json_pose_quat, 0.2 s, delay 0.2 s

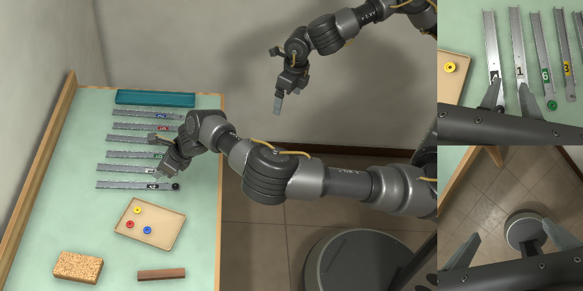R 521 83 173, 0 0 -100, 0 -100 0, 110. L 708 461 56, 48 14 -87, 30 -95 1, 33. Camera 160 1002 1050, 36 -55 -75, -80 -59 5
{"right": {"position": [0.521, 0.083, 0.173], "rotation": [0.000, 1.000, 0.000, 0.000], "gripper": 0.110}, "left": {"position": [0.708, 0.461, 0.056], "rotation": [0.036, -0.955, -0.146, -0.255], "gripper": 0.033}}

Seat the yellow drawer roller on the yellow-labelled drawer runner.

{"right": {"position": [0.521, 0.082, 0.173]}, "left": {"position": [0.693, 0.564, 0.054], "rotation": [0.055, -0.942, -0.213, -0.254]}}
